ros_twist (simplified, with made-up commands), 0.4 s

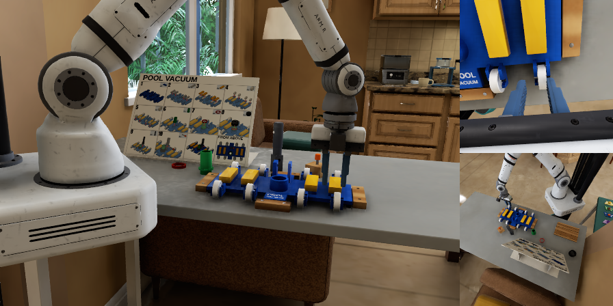R 576 -105 892, 0 0 -100, 72 -69 0, 29. Base. Camera -60 -752 1169, 48 84 -24, 87 -49 2

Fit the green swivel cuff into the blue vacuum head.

twist: {linear: {x: -0.071, y: 0.200, z: 0.048}, angular: {x: 0.00, y: 0.00, z: 0.00}}
gripper: {position: 0.056}
cmd_vel: {linear: {x: 0.000, y: 0.000}, angular: {z: 0.000}}
